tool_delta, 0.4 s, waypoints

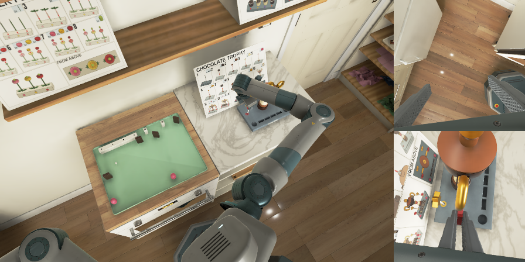R 264 1092 702, 31 94 15, 44 0 -90, 11. L -661 991 -234, 0 100 0, 52 0 85, 128. Base. Camera 2063, -1 89 46, 100 2 0

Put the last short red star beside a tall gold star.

R497500504500500500496 L500500500500500500500 B500500500
